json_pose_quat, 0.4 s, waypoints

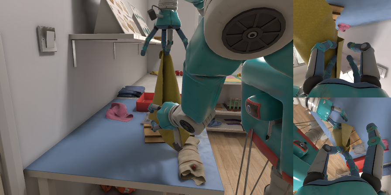R 428 -29 350, 0 0 -100, 30 -95 0, 0, tips 0 -5 119, 75 0 122, 0 8 121, -76 0 122. L 448 6 146, 47 -83 -31, 50 54 -67, 39, tips 0 26 123, 27 0 123, 0 -26 123, -27 0 123. Base. Camera 405 646 371, 12 -96 -24, -99 -13 0
{"right": {"position": [0.428, -0.029, 0.350], "rotation": [0.001, -0.988, -0.154, -0.001], "gripper": 0.000, "thumb": [0.000, -0.005, 0.119], "index": [0.075, 0.000, 0.122], "middle": [0.000, 0.008, 0.121], "ring": [-0.076, 0.000, 0.122]}, "left": {"position": [0.448, 0.006, 0.146], "rotation": [0.354, 0.108, 0.803, -0.467], "gripper": 0.039, "thumb": [0.000, 0.026, 0.123], "index": [0.027, 0.000, 0.123], "middle": [0.000, -0.026, 0.123], "ring": [-0.027, 0.000, 0.123]}, "base": [0.000, 0.000, 0.000]}

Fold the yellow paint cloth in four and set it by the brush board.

{"right": {"thumb": [0.000, 0.008, 0.110], "index": [0.076, 0.000, 0.121], "middle": [0.000, -0.017, 0.102]}, "left": {"position": [0.457, -0.005, 0.142], "rotation": [0.367, 0.090, 0.806, -0.456], "thumb": [0.000, 0.026, 0.124], "index": [0.026, 0.000, 0.123], "middle": [0.000, -0.026, 0.124], "ring": [-0.026, 0.000, 0.123]}}
